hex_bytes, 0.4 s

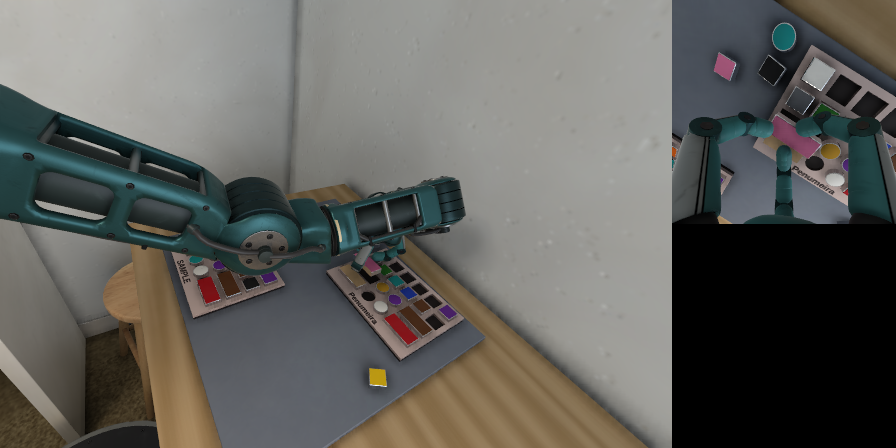R 112 429 494, -13 97 19, 53 23 -81, 30, tips 0 -22 137, 20 12 137, -20 12 137. Base. Camera 476, 7 58 81, 99 -12 0

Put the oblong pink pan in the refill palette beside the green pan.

7FB8378AB800800800E6C8008008007E77F47F28017F37FB800800800
